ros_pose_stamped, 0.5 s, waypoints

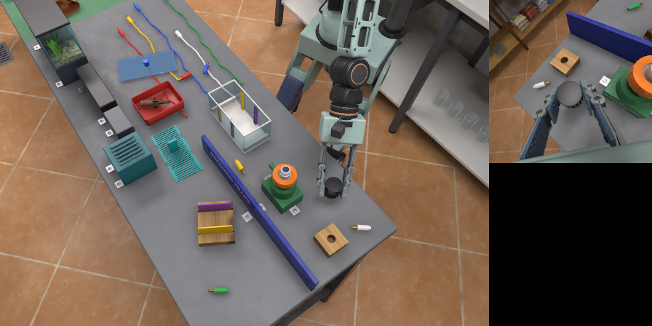R 545 242 84, 56 30 -77, 48 -88 0, 40. Base. Camera 1028 313 963, -41 -29 -86, -56 83 -1
pose: {position: {x: 0.5451, y: 0.2419, z: 0.0835}, orientation: {x: -0.912, y: -0.232, z: -0.328, w: 0.083}}
gripper: {position: 0.0398}
base: {forward: 0.0000, left: 0.0000, turn_left: 0.000}

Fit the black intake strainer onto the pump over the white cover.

pose: {position: {x: 0.5514, y: 0.1417, z: 0.2160}, orientation: {x: -0.874, y: -0.353, z: -0.310, w: 0.123}}
gripper: {position: 0.0291}
base: {forward: 0.0001, left: 0.0000, turn_left: 0.000}
